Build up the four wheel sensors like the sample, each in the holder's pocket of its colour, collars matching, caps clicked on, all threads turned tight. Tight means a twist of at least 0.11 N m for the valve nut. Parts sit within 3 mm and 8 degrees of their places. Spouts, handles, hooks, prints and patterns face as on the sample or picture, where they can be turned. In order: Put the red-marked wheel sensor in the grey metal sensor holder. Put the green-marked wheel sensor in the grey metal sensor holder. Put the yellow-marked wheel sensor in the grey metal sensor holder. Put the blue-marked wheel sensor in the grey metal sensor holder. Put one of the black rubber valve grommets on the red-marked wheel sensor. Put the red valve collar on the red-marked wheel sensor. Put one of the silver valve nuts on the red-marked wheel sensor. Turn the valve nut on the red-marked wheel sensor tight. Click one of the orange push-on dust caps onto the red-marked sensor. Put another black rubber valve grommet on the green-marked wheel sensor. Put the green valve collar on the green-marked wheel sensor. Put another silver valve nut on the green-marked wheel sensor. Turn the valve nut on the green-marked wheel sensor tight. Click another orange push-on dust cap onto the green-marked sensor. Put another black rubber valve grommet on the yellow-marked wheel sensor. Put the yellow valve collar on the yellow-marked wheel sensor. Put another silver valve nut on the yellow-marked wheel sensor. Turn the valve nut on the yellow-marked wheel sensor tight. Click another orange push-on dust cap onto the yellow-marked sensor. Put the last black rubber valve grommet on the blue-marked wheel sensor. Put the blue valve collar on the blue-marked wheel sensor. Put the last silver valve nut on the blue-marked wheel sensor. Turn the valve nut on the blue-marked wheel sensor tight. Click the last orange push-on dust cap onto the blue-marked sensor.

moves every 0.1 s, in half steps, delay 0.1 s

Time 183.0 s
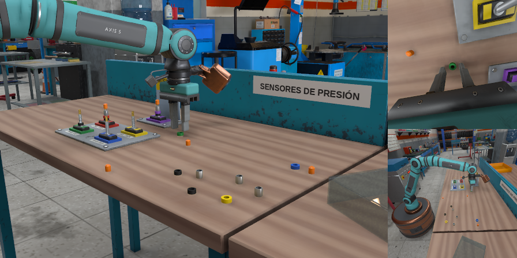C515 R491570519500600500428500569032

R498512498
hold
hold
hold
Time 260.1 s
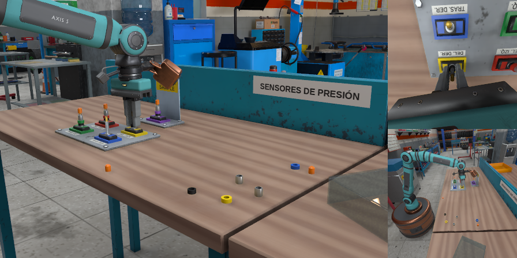C515 R458567519500600500418500558016

hold
R500502498500500500516
hold
hold
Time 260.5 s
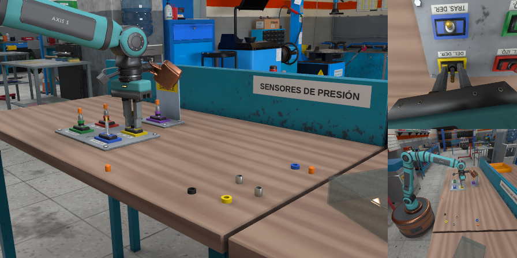C515 R458567519500600500418500558032

hold
R498490498
R498480498
R498456498
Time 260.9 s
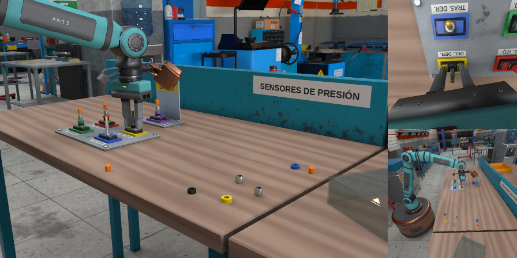C515 R458567519500600500418500558032

R499428496
R502408491
R507400482500498500500
R518412459500496500500
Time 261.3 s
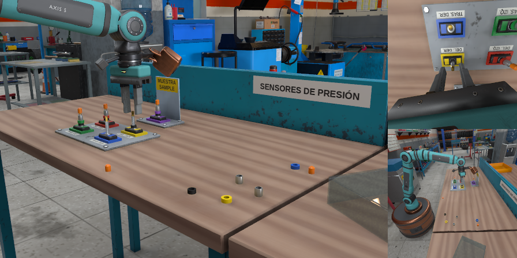C515 R458557519500600500418500558032

R532432428500494500500
R547458400500494502500
R554482385500494502500
R557498382500494500500
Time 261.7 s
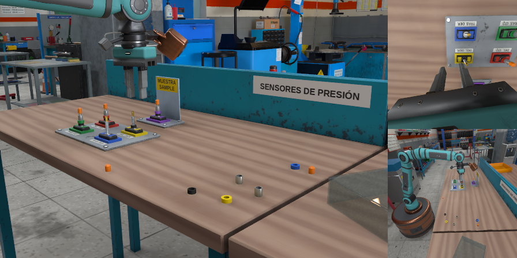C515 R465544506500600501417500555032

R557508380498494498500
R557514380498494498500
R557518380498494500500
R557520380500494500500
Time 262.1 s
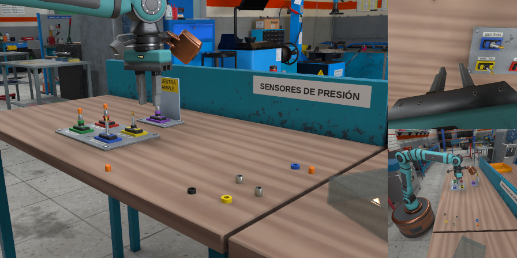C515 R475546486500600500415500552032

R557518380
R557518380500494498500
R557518380
R557520382498494500500
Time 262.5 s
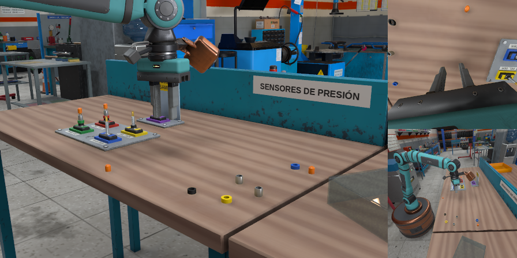C515 R486550465500600501413500549032

R555518382498494500500
R555518382500494500500
R555518380500494498500
R557520382500494498500
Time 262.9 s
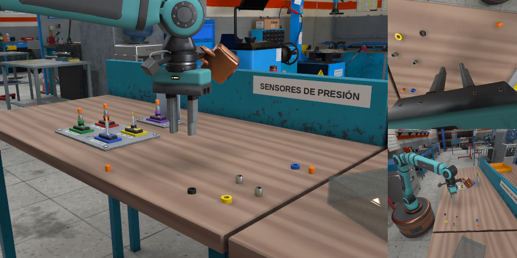C515 R497554444499600501411499546032

R557518382498494498500
R554518387498494500500
R551520391
R544522405500496500500
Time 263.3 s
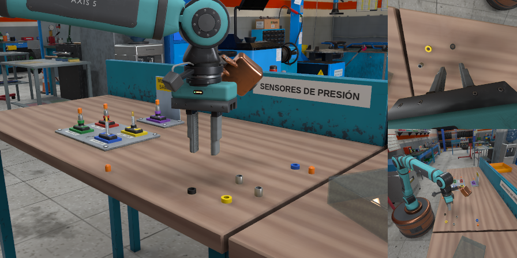C515 R507557423499600500410499543032

R537526421500496498500
R525526444
R517526462
R508522478498498500500
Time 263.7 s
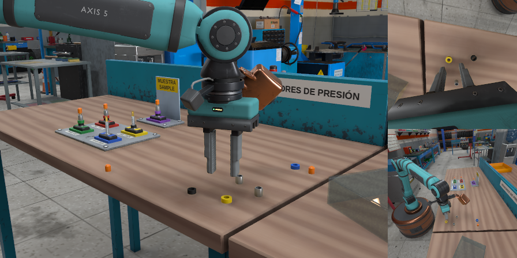C515 R514562410500600501409500541032

R504516489
R501510496
hold
R498502500
